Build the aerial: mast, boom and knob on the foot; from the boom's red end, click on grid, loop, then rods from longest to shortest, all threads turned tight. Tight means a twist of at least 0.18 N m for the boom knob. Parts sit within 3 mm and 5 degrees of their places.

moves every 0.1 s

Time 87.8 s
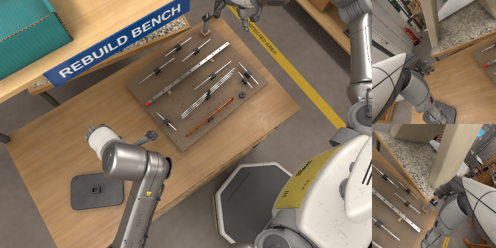C573 R538707418500600500423500564104t509490633i525612635m507613635r489613631e640684414 L448695300500600500577500436103t509510633i525388635m506387635r489387631e464689206

R501499499 L501499499
hold
Lr499511501
Lr499545493
Li501500500r500563468
Lr501554444
Lr502524450
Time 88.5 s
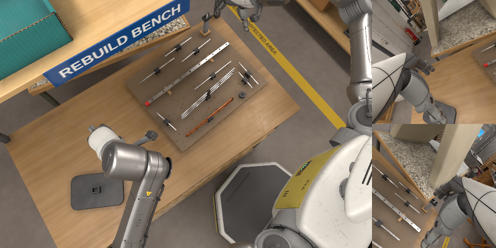C573 R538707418500600500423500564104t509490633i525612635m507613635r489613631e640684414 L448695300500600500577500436103t509510633i526388635m506387635r488452600e464689206

Lr501505473
Lr500500492
Lr500500497
B499500496
B498501487
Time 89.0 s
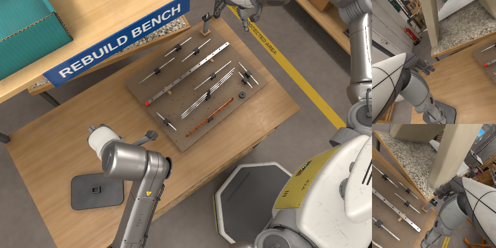C573 R539707418500600500424500564104t509490633i525612635m507613635r489613631e640684414 L449695301500600500576500436103t509510633i526388635m506387635r489457571e463689207

B497501473
B495502460
B493503448
B491504438
B490504431
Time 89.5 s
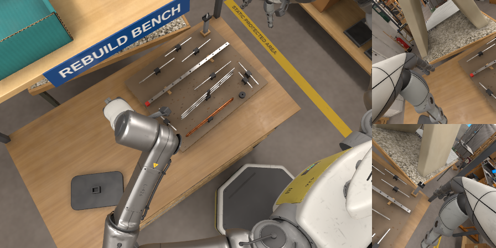C573 R566707424500600500434500576104t509490633i525612635m507613635r489613631e665684405 L458695323500600500566500425103t509510633i526388635m506387635r489457571e458689227

B490504425
B490504422
B489504422
B489504424
B490504429
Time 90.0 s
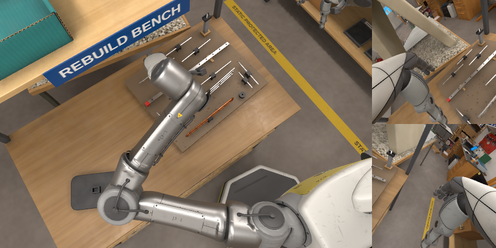C573 R615707425500600500458500591104t509490633i525612635m507613635r489613631e706684379 L484695357500600500543500409103t509510633i526388635m506387635r489457571e458689265

B491504437
B493503446
B495502457
B496501470
B497501484
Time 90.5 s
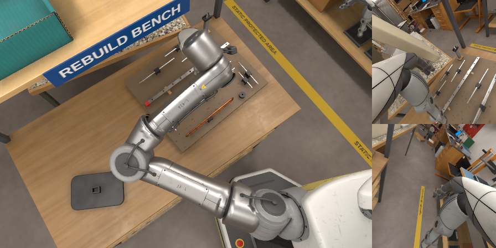C573 R646707419500600500474500597104t509490633i525612635m507613635r489613631e727684357 L505695375500600500526500403103t509510633i526388635m506387635r489457571e463689289

hold
hold
hold
hold
hold
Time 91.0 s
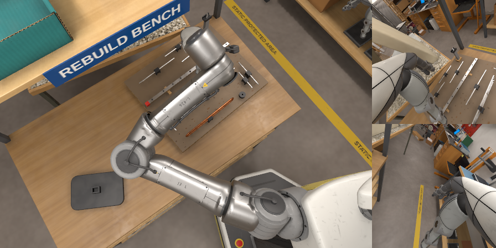C573 R648707418500600500475500597104t509490633i525612635m507613635r489613631e728684356 L506695375500600500525500403103t509510633i526388635m506387635r489457571e464689290

hold
hold
hold
L502504510500498500500t501496501i500503501m500502500
L505510522500496500500t501493501i500506501m500506500
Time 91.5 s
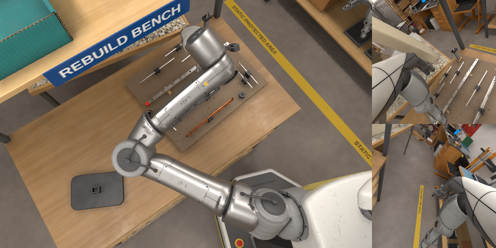C573 R648707418500600500475500597104t509490633i525612635m507613635r489613631e728684356 L507696378500600500527500404103t509508634i526389635m506388635r489457571e464689291

L508517536500494500500t502490500i500509500m500509500
L509521545500492500500t502490500i500510500m500510500
L510524550501491500500t502490500i500509499m500510500
L510524551501491501500t502490500i500510500m500511500
L510524551502491501500t502490500i500510500m500511500
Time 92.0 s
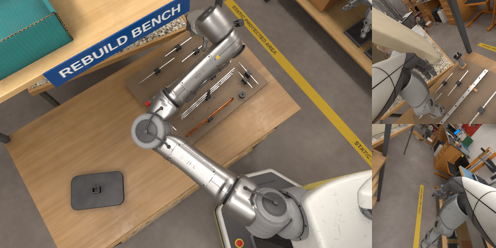C573 R648707418500600500475500597104t509490633i525612635m507613635r489613631e728684356 L511708403500600498540498409070t512492634i526406635m506405635r489457571e475695310

L510524550502491501500t502489500i500510500m500511500
L510525550502491501500t502490500i500511500m500511500
L510524551501491500500t502490500i500511500m500511500
L510524551501491500500t499500500i500501500m500501500
L510523551502491501500t500494499i500503499m500503499r500500499e544501533
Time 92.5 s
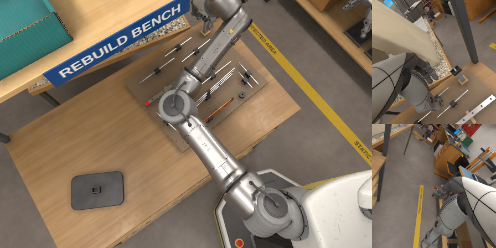C573 R648707418500600500475500597104t509490633i525612635m507613635r489613631e728684356 L516721430501600498554497416046t513481634i526418636m506417635r489457571e493699329

L509523550502491501500t500501500i500503500m500502500r500500501e549500532
L508522547502492501500t501497500i500505500m500505500r500500501e553499530
L507518537503493501500t500498500i500501500m500501500r500500501e547498525
L505511525503495501500t501489499i499504499m500504499r500500497
L502504512t500499500i500501500m500501500r500500499
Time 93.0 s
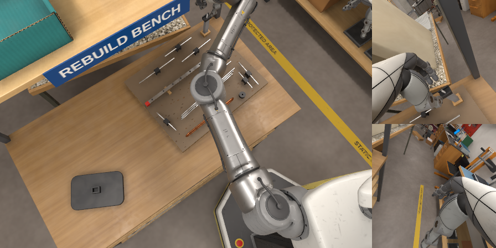C573 R648707418500600500475500597104t509490633i525612635m507613635r489613631e728684356 L520731449501600499564498423033t515473633i525423635m506422635r489457570e516697343

Lt500498500i500503500m500502500
Lt499504501i500499501m500499501r500500502
Lr500500501
hold
hold
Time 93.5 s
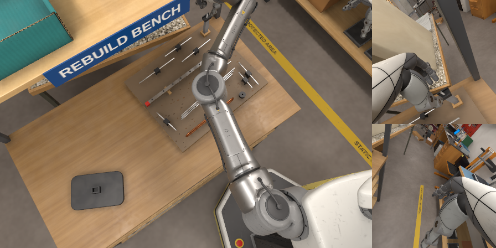C573 R648707418500600500475500597104t509490633i525612635m507613635r489613631e728684356 L520731450500600500564500423037t514476634i525423636m506422636r489457571e517697343

L499499497
hold
L499498497
hold
L500499498
hold
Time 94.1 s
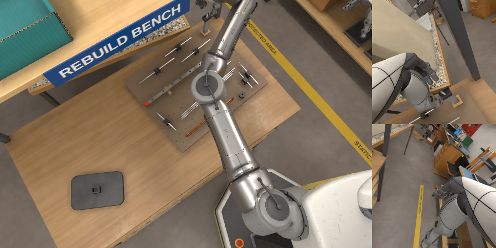C573 R648707418500600500475500597104t509490633i525612635m507613635r489613631e728684356 L520730450500600500564500423037t514476634i525423636m506422636r489457571e517697343

L499505498
L498514499
L498522499
L499524499500499501500
L499522499
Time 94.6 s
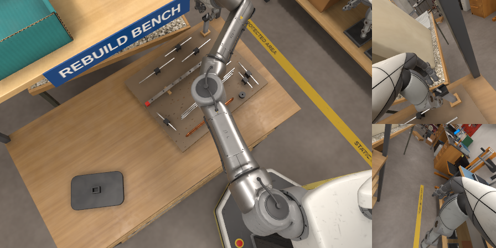C573 R648707418500600500475500597104t509490633i525612635m507613635r489613631e728684356 L519738450500600500564500423037t514476634i525423636m506422636r489457571e517702343

L499520498500500500500
L499517498
L500514498
L500510498
hold
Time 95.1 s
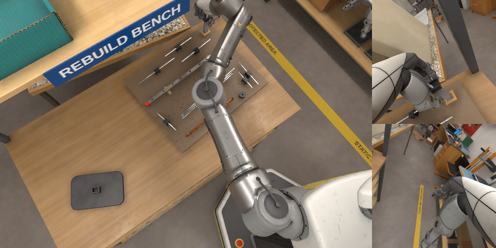C573 R648707418500600500475500597104t509490633i525612635m507613635r489613631e728684356 L519747450500600500564500423037t514476634i525423636m506422636r489457571e518707342

hold
hold
L499499498
Lt500497500i500503500m500502500
L499499498t501494500i500506500m500505500
Li500506500m500505500
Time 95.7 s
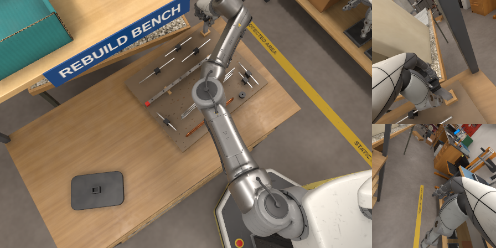C573 R648707418500600500475500597104t509490633i525612635m507613635r489613631e728684356 L519747450500600500564500423030t515472634i525427636m506425636r489457571e518707342

Lt501495500i500506500m500505500
Lt501496500i500506500m500505500
Lt501496500i500506500m500505500
Lt501496500i500506500m500505500
Lt501496500i500507500m500505500
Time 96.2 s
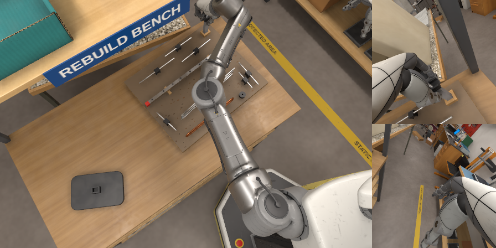C573 R648707418500600500475500597104t509490633i525612635m507613635r489613631e728684356 L519747450500600500564500423015t516466634i525436636m506433636r489457571e518707342

Lt501496500i500507500m500505500
Lt501496500i500507499m500506500
Lt500500499i500501499m500506500
Lm500506500
Lt501490497i499506498m500502498r500500499
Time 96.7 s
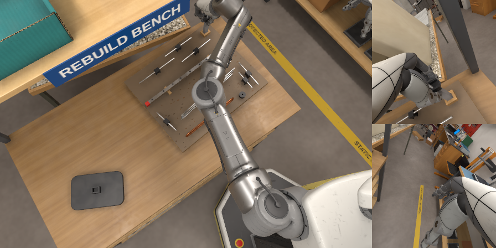C573 R648707418500600500475500597104t509490633i525612635m507613635r489613631e728684356 L519747450500600500564500423012t516467634i526439636m506439636r489457571e518707342

Lt502482495i498510497m500504496r500500497
L500498498t503476493i498512496m500506495
L500495498t502479494m500508496r500500497
L499491498t502480494i497513496r500500497
L499486498t502481493m499509496r500500497
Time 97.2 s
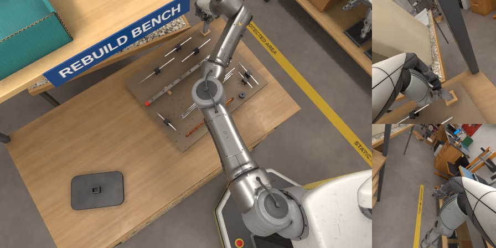C573 R648707418500600500475500597104t509490633i525612635m507613635r489613631e728684356 L519745450500600500564500424008t516464634i526439637m507439635r489457567e518706342

L500483498t502481494i497513495r500500497
L500478498t502481494m499507497r500499497
L499475497t502481493i497514494r500499497
L496471493t502482494i495515494m500502499r500499497e496484499
L492471487500501499500t501485495i495514494m501500500e486487495
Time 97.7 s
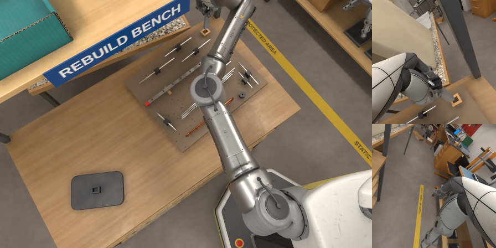C573 R648707418500600500475500597104t509490633i525612635m507613635r489613631e728684356 L519733449500600500564500423004t517462634i527439637m506443633r489455562e516701343

L484476475499503498500t501488496i495514495m501499501r500499498e469493485
L477485463499505498500t501486495i496515494
L472491455499505497500t502484495i496516494m500501500r500498499
L470495452498506496500t502483494
L470497451498506496500t502483494i496517493
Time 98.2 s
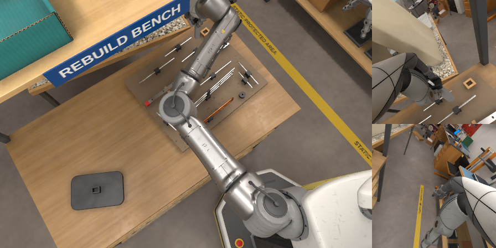C573 R648707418500600500475500597104t509490633i525612635m507613635r489613631e728684356 L507727429504600499557497418005t517462634i526439637m507443634r489453560e493702329

L469497451498506497500t502483494
L469497451498506497500t502483494
L470497451498506496500t501483494
L470497451497506496500t501483494e467498455
L470497451497506497500t501483494e470494455
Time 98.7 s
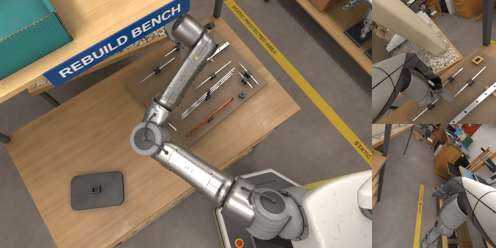C573 R648707418500600500475500597104t509490633i525612635m507613635r489613631e728684356 L493726407508600497549494413005t517462634i526439637m507443634r489453560e473704306

L470496451498506497500t501483494
L470497451498506496500t501483494
L469497451497506496500t501483494i496517493
L470496452497506497500t501483494m500499500
L470496452498506497500t501483494
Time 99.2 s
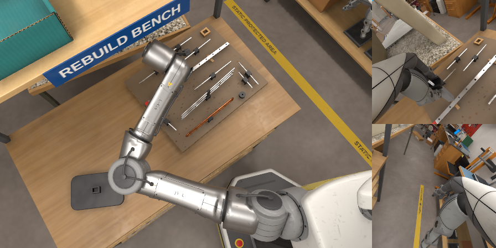C573 R648707418500600500475500597104t509490633i525612635m507613635r489613631e728684356 L476724380512599493538489408005t517462634i526439637m507442634r489453560e460700279

L470496451498506497500t501483494
L470496451498506497500t501483495
L471497451498506497500t501483495i496518493
L471497451497506497500t501483494m500500501
L470496451497505497500t501483494
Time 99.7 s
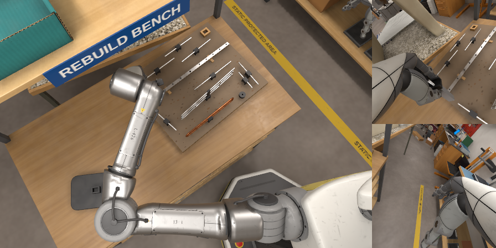C573 R648707418500600500475500597104t509490633i525612635m507613635r489613631e728684356 L461723354516598488527484405005t517462634i527439637m507442634r489453560e456687251

L470496451498505497500t501483494e510452455
L471496451498506497500t501483494i495518492
L471495452498506497500t501483494
L472495453498506498500t501483494
L473495454498505498500t501483494i495517493
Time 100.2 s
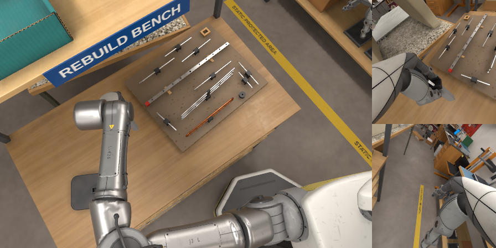C573 R648707418500600500475500597104t509490633i525612635m507613635r489613631e728684356 L446722330519597483516480403005t517462634i527439636m506442634r489453560e467655233

L474495455498505498500t501483494m500499500
L479497464498504498500t501483494i495518493
L486498475498503499500t501483494
L494499487t501484494i496519492
Lt501484494i496518492
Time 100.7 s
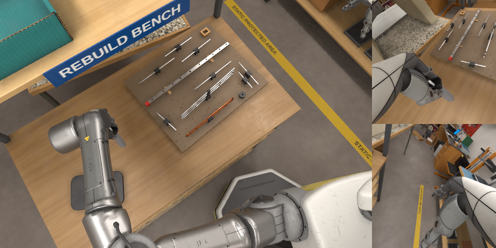C573 R647707418500600500475500597104t509490633i525612635m507613635r489613631e728684356 L438721317520596481511478403005t517462634i527439637m506442634r489453560e473646229

Lt501484494m500499501
Lt501483494
Lt501483494
Lt501483494i497518493
Lt500489497i498514495m501498501
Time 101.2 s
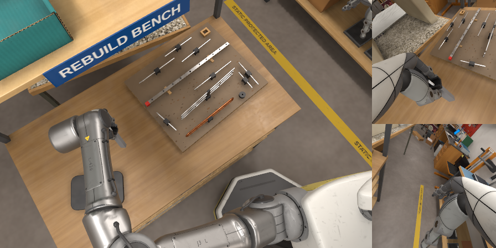C573 R647707418500600500475500597104t509490633i525612635m507613635r489613631e728684356 L438721317520596480511478403005t517462634i527439636m506442635r489453560e473646229

L502499499t500489497
Lt500489497i496514495
Lt500488496
Lt500488496
Lt500488496
Lt500488496i495514494 B498503500
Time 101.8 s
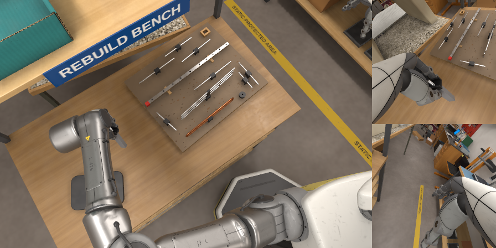C573 R648707418500600500475500597104t509490633i525612635m507613635r489613631e728684356 L438721317520596480511478403006t516462634i527439637m507441635r489453560e473646229

Lt500488496 B491510499
Lt501488496 B482521499
Lt501488496i497515494 B472532498
Lt500489497i497514495 B465541498
Lt500489497 B461546498
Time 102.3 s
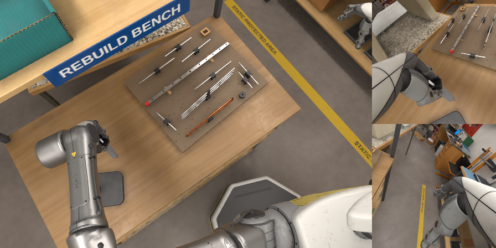C573 R640707404500600500476500597104t509490633i525612635m507613635r489613631e719684342 L430720304520596480511478403006t516462634i527439636m507441635r489453560e464645217

Lt500489497 B460548498
Lt501489496 B462546498
Lt501488496 B466541498
Lt501489496 B472532499
Lt500489497 B480523499
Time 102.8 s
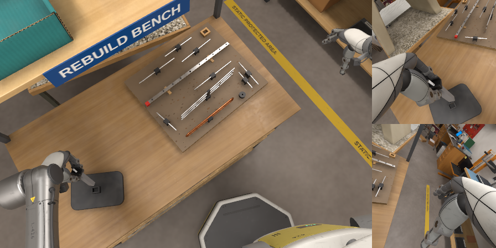C573 R623706381500600500476500597104t509490633i525612635m507613635r489613631e703684318 L412721282520596480510478403006t516463634i526439637m507441635r489453560e446646195

Lt500489497 B490512499
Lt500489497
Lt501488497
Lt501488497
Lt501488497
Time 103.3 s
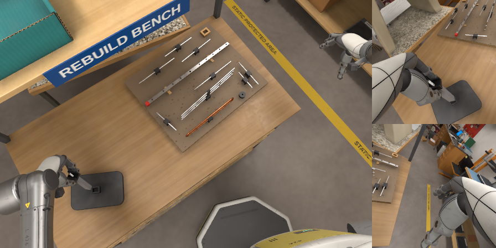C573 R622707379500600500477500597104t509490633i525612635m507613635r489613631e701684315 L411721280520596480510478403006t516463634i526439637m507441635r489453560e444646192

Lt500489496
Lt500489496
Lt500489496
Lt500489497
Lt500489497
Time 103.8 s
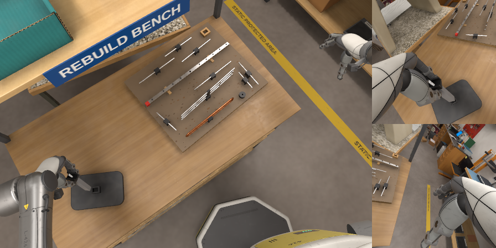C573 R621707378500600500477500597104t509490633i525612635m507613635r489613631e701684315 L411721279520596480510478403006t516463634i526439637m507441635r489453560e444646192

Lt500489497
L501501498t500489497
L501508498t500489497
L501518498t500489497
L501528497t500489497
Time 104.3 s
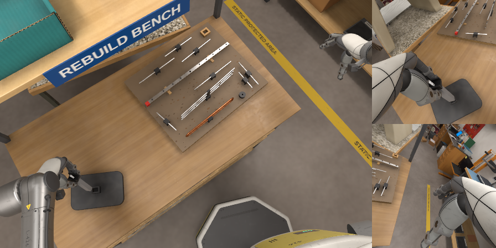C573 R621707378500600500477500597104t509490633i525612635m507613635r489613631e701684315 L411725279520596480510478403006t516463634i526439637m507441635r489453560e443647192

L501533497t500489497
L501531497t500489497
L501524497t501487496i497515494m500499500
L501517498t501488496
L501511499t500489497i497514495
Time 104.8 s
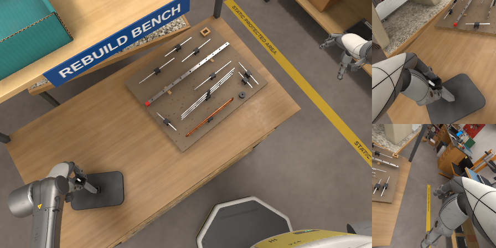C573 R621707378500600500477500597104t509490633i525612635m507613635r489613631e701684315 L411739278520596480510478403006t516463634i527440636m507441635r489453560e440652193

L501505499t500489497
Lt500489497i496513495
Lt501488497
Lt501488496
L501499499500498500500t501488496
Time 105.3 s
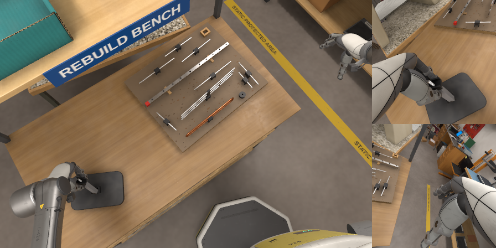C573 R621707378500600500477500597104t509490633i525612635m507613635r489613631e701684315 L411741278520596480510478403006t516463635i526439637m507441635r489453560e440652193

L501499499500496501500t501488496
L500499499500493501500t501488497
L499498498500489501500t501488497
L499498498499486501500t501488497
L500499498499486501500t501488496
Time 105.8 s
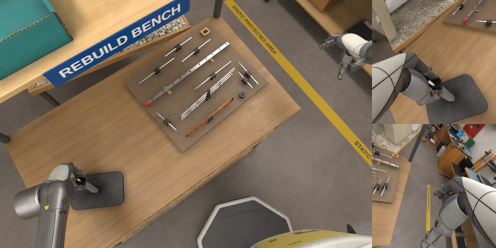C573 R621707378500600500477500597104t509490633i525612635m507613635r489613631e701684315 L410741278522596482525477406006t516463635i526439637m507441635r489453560e442649193

L500499498499487502500t501488496
L500499498500490502500t501488496
L500499499500493501500t501489497
Lt501489497
Lt501489497
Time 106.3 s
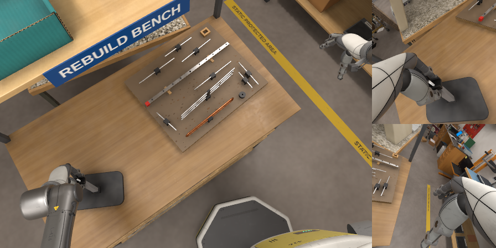C573 R621707378500600500477500597104t509490633i525612635m507613635r489613631e701684315 L410741278523596485540477411006t516463634i526439637m507441635r489453560e444645195

Lt501488497
Lt501488497
Lt501488496
Lt501488496
L500498498t501488496
Lt501489497
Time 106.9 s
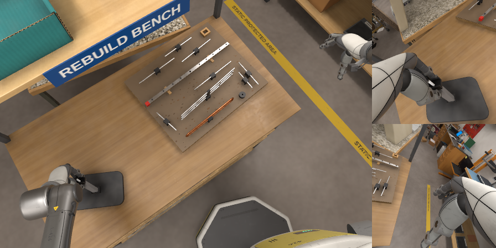C573 R621707378500600500477500597104t509490633i525612635m507613635r489613631e701684315 L409741278523596485540477411006t516463634i526439637m507441635r489453560e444644195

Lt501489497
Lt501489497
Lt501488496
Lt501488496
L501501499500501500500t501488497
L500504500500502500500t501489497
L500505500t501489497
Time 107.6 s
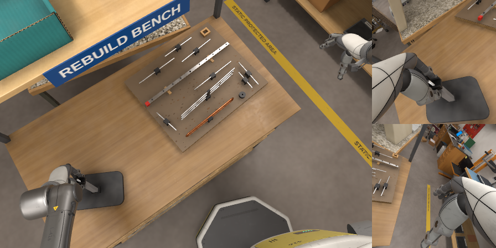C573 R621707378500600500477500597104t509490633i525612635m507613635r489613631e701684315 L409742278522596485539477411006t516463635i526439637m507441635r489453560e444646195

L499504500t501488496
L498502501t501488496
L497501502501500501500t501489496
L503500497505500505500t501489497
L509499490510500510500t501489497e523464508
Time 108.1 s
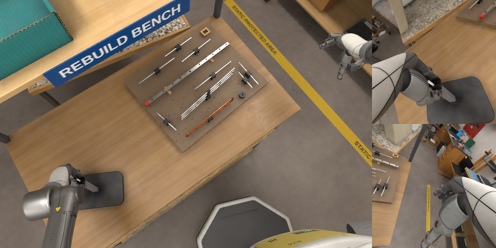C573 R621707378500600500476500597104t509490633i525612635m507613635r489613631e701684315 L409744278518598489539482410006t516463634i526440636m507441635r489453560e444646195

L514499485513500513500t501487496i496515494
L516501485513500512500t501486496m500501500
L514502489510500509500t501484495i496516493e532463554
L508502494505500505500t501483495i497517493
Lt501486496i497515494m500499501
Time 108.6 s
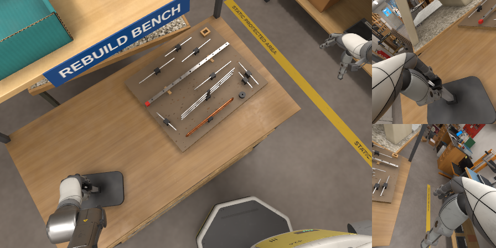C573 R622707378500600500477500597104t509490633i525612635m507613635r489613631e701684315 L414745274502600505541504409006t516463634i527440636m507441635r489453560e459625213

L500500498t501489497i497513495
Lt501489496m500499500
L500501499t501488497
L500505499500498499500t501488496
L500508499500497499500t501487496e496505508
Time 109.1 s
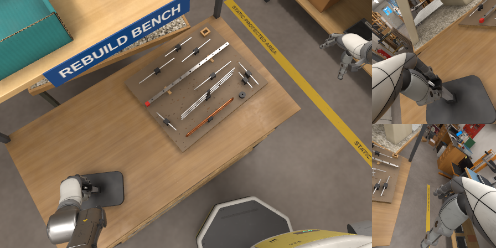C573 R621707378500600500477500597104t509490633i525612635m507613635r489613631e701684315 L413747274503600505542503409006t516463634i527440636m507441635r489453560e459626214

L500509499t501487496i496514494e495506507
L500509499t501487496e494506506
L501511498t501485496i496516494m500501500
L500513498t501483495i496516494m500502500
Lt501483494
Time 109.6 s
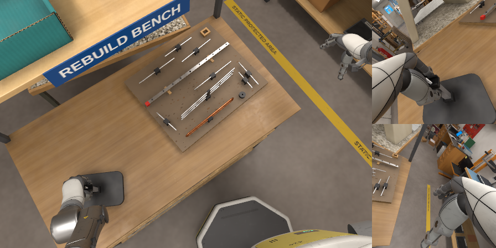C573 R622707378500600500477500597104t509490633i525612635m507613635r489613631e701684315 L413751274503600505543503410005t516463634i525440636m507441635r489453560e457628216

L500502498t501483494i496516493
L501495497t501484494i497516493m500505496
L500491498t501484495
L500489499t501484494
L500490499t501483495m499501500
